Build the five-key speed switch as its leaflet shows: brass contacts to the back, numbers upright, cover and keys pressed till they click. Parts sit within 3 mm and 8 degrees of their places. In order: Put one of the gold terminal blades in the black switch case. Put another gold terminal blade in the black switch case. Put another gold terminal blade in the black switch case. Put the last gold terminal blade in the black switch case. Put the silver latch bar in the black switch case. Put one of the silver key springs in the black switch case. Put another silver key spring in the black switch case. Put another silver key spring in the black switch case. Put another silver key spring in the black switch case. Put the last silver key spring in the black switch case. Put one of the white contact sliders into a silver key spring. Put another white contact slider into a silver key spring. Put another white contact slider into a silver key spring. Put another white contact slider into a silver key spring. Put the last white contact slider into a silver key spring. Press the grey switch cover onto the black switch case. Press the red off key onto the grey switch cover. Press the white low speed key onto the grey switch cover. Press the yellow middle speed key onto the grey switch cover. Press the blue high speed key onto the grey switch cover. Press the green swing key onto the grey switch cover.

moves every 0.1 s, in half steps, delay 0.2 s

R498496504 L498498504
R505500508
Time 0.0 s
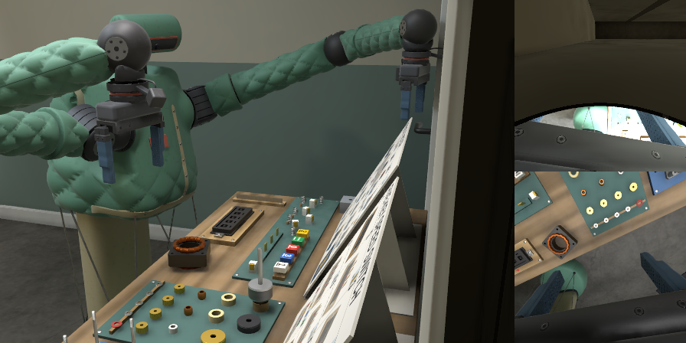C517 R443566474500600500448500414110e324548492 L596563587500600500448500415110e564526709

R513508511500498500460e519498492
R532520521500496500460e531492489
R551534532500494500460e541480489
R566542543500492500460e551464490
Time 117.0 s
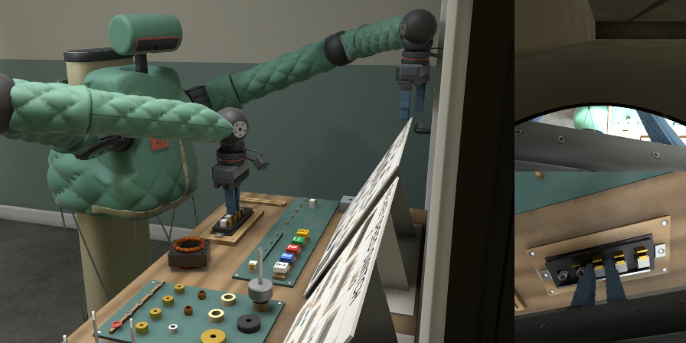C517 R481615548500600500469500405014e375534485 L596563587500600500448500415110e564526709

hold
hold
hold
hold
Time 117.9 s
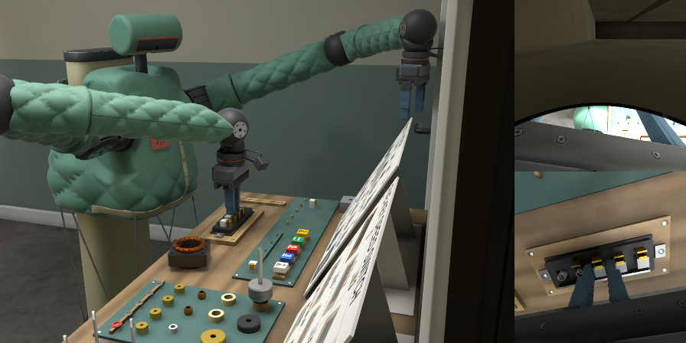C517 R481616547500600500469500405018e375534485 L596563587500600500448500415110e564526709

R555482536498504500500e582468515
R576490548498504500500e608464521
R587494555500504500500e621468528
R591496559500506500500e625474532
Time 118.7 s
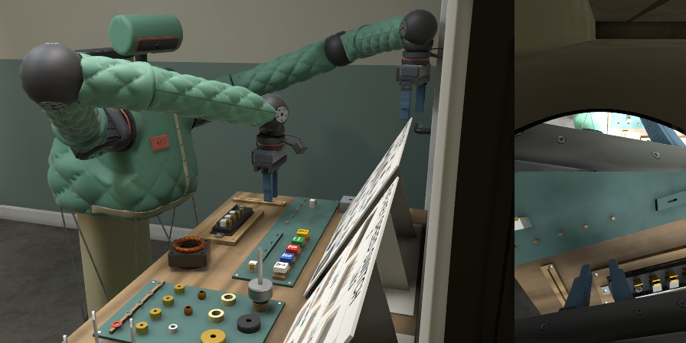C517 R507610562499600499464499407025e406522493 L596563587500600500448500415110e564526708

R583504553500504500500e602504542
R572508546502504500500e589510539
R544516528
R521520514500502498500
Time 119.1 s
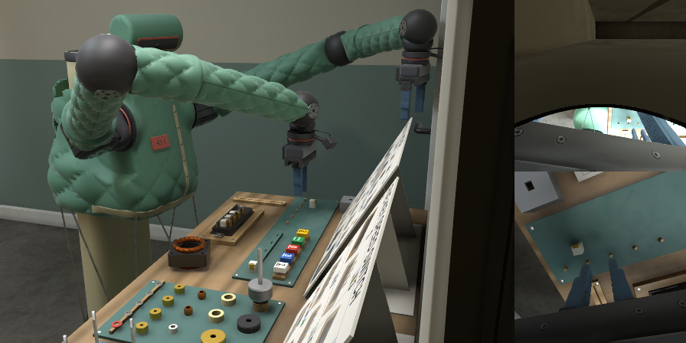C517 R526610574499600499460499408025e428520503 L596563587500600500448500415110e564526709

R504512504
hold
hold
hold
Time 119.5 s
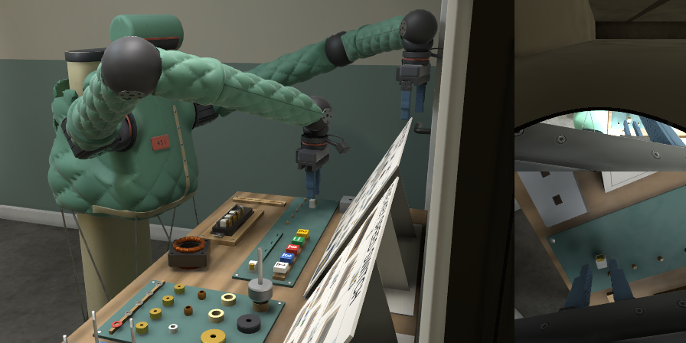C517 R532614578499600500459499409025e435521506 L596563587500600500448500415110e564526709

hold
hold
R498498498
hold
R498498498
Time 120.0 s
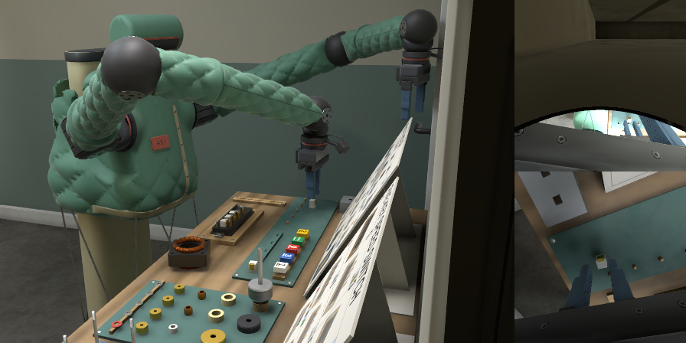C517 R532614578500600500459500409025e435521506 L596563587500600500448500414110e564526709

hold
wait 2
R498506500
R498514500
R498520500
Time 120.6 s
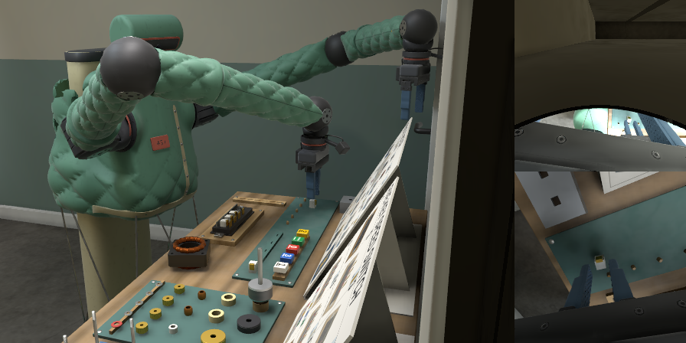C517 R532614577500600500459500409025e435521506 L596563587500600500448500415110e564526709

R498520500
R498514500
R498504500
hold
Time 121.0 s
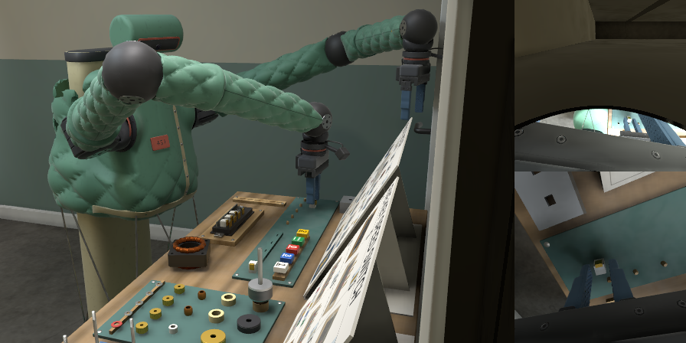C517 R532618577500600500459500409025e436523505 L596563587500600500448500415110e564526709

R498498500500500500484
hold
hold
hold
hold
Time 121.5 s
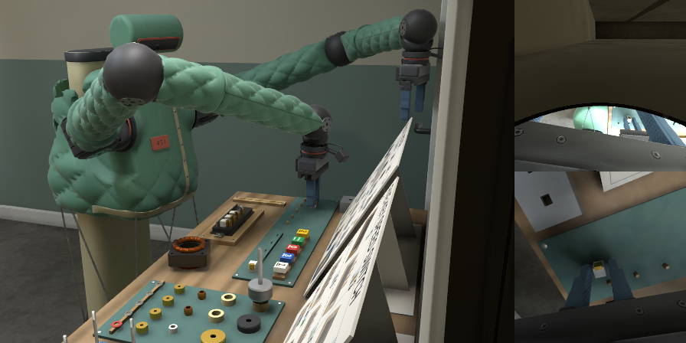C517 R532619577499600500459500409025e436524505 L596563587500600500448500415110e564526709

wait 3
R498484502
R496468500
R492450499500500498500e492484503
R483442493498498498500e482478501
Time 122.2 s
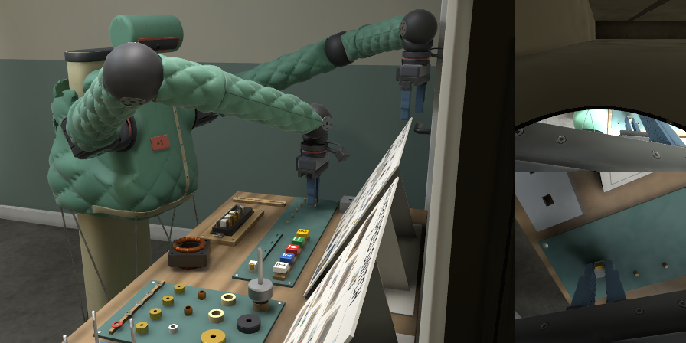C517 R532618577500600500459500409014e436524505 L596563587500600500448500415110e564526709

R463452485496498498500e467482491
R440468473494496497500
R419484462492494495500
R404494456490494495500e419502466
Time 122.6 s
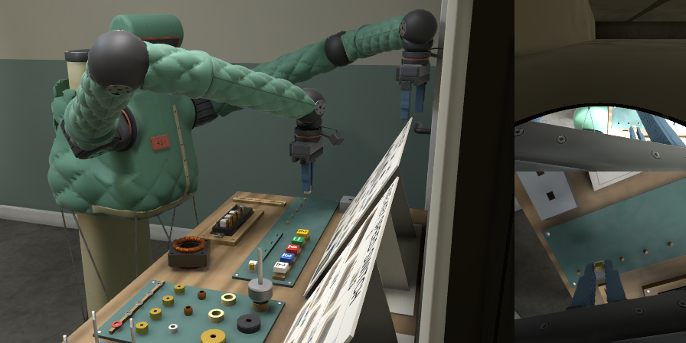C517 R527608575501600498460498408014e430518504 L596563587500600500448500415110e564526709

R396498454490494497500e411504467
R398496456490494497500e411508469
R400496456488494497500e409514469
R400498456488494497500e405520470
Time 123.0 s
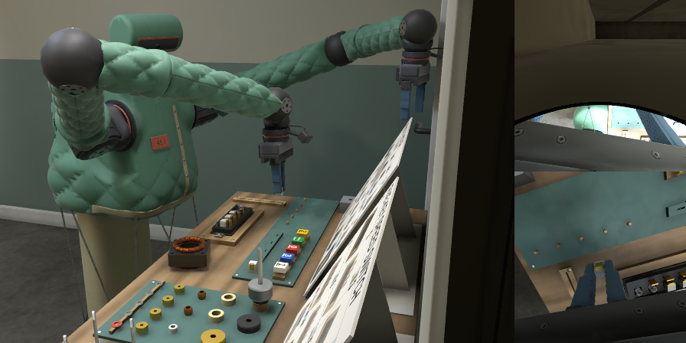C517 R508607566505599491464494407014e411517497 L596563587500600500448500414110e564526709

R411504461490496497500e414524475
R421510466492496499500e426528478
R450518480e461524485
R475520492498498500500
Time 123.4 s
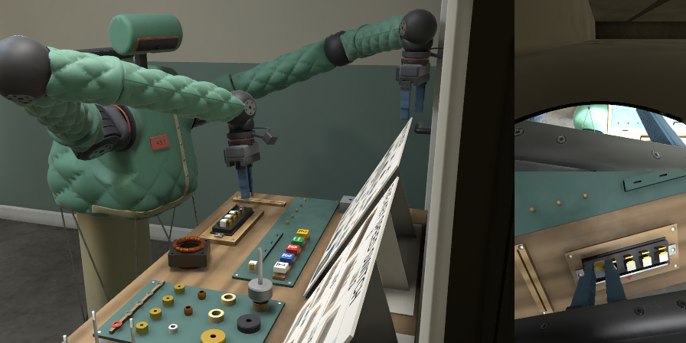C517 R488608557509598484467488406014e389520491 L596563587500600500448500414110e564526709

R494514498498500500500
hold
hold
hold
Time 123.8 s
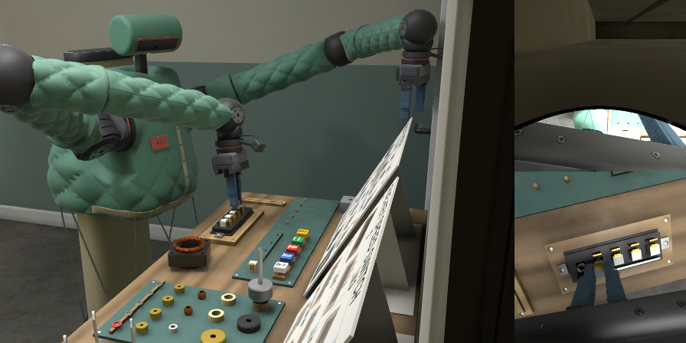C517 R483611555509598483468486406014e383523489 L596563587500600500448500414110e564526708

hold
hold
R500496504
R502496506
hold
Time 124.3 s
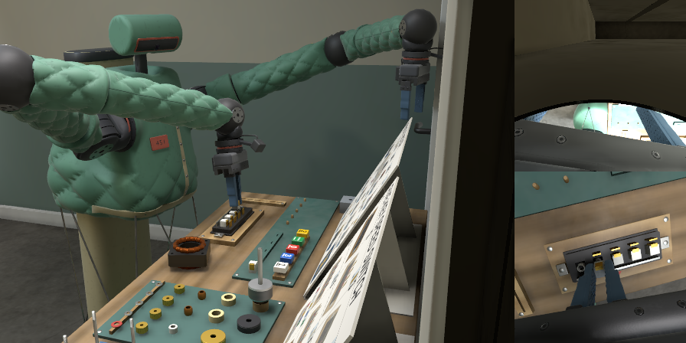C517 R483611555509598482468486406014e382523489 L596563587500600500448500415110e564526708

hold
hold
R498500502
R500502504
R500502504
